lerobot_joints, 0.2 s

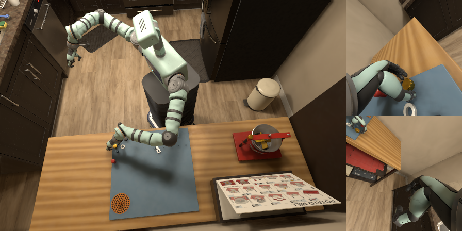R joints 86 87 -49 108 118 -92 45, 508 -294 286, 3 -14 -99, 91 42 -3, 28, tips 13 12 90, 13 67 92, 5 36 62. L joints 68 64 -67 101 69 -67 75, 579 224 24, 0 0 -100, -99 10 0, 40, tips 12 -13 105, 18 -65 105, 4 -66 105. Torso joints 229. Base. Camera 436 729 1207, -23 -36 -90, -83 56 -1
{"right_j1.pos": 86.4, "right_j2.pos": 87.5, "right_j3.pos": -49.4, "right_j4.pos": 108.0, "right_j5.pos": 118.2, "right_j6.pos": -91.7, "right_j7.pos": 44.6, "right_grip.pos": 34, "right_thumb_x.pos": 12.8, "right_thumb_y.pos": 11.6, "right_thumb_z.pos": 90.3, "right_index_x.pos": 13.0, "right_index_y.pos": 67.1, "right_index_z.pos": 91.6, "right_middle_x.pos": 5.4, "right_middle_y.pos": 36.4, "right_middle_z.pos": 62.1, "left_j1.pos": 68.2, "left_j2.pos": 63.8, "left_j3.pos": -66.7, "left_j4.pos": 101.1, "left_j5.pos": 68.9, "left_j6.pos": -67.3, "left_j7.pos": 75.3, "left_grip.pos": 50, "left_thumb_x.pos": 12.4, "left_thumb_y.pos": -12.9, "left_thumb_z.pos": 104.6, "left_index_x.pos": 17.7, "left_index_y.pos": -65.4, "left_index_z.pos": 105.5, "left_middle_x.pos": 3.8, "left_middle_y.pos": -65.7, "left_middle_z.pos": 105.3, "t1.pos": 229.0, "forward.pos": 0.0, "left.pos": 0.0, "turn_left.pos": 0.0}

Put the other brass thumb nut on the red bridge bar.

{"right_j1.pos": 86.4, "right_j2.pos": 87.5, "right_j3.pos": -49.4, "right_j4.pos": 108.0, "right_j5.pos": 118.2, "right_j6.pos": -91.7, "right_j7.pos": 44.7, "right_grip.pos": 35, "right_thumb_x.pos": 12.4, "right_thumb_y.pos": 11.1, "right_thumb_z.pos": 90.5, "right_index_x.pos": 12.7, "right_index_y.pos": 67.1, "right_index_z.pos": 91.6, "right_middle_x.pos": 5.5, "right_middle_y.pos": 36.6, "right_middle_z.pos": 61.8, "left_j1.pos": 67.9, "left_j2.pos": 63.6, "left_j3.pos": -66.7, "left_j4.pos": 100.9, "left_j5.pos": 68.3, "left_j6.pos": -66.8, "left_j7.pos": 75.3, "left_grip.pos": 49, "left_thumb_x.pos": 12.4, "left_thumb_y.pos": -13.0, "left_thumb_z.pos": 104.6, "left_index_x.pos": 17.7, "left_index_y.pos": -64.8, "left_index_z.pos": 105.4, "left_middle_x.pos": 3.8, "left_middle_y.pos": -65.8, "left_middle_z.pos": 105.3, "t1.pos": 229.0, "forward.pos": 0.0, "left.pos": 0.0, "turn_left.pos": 0.0}
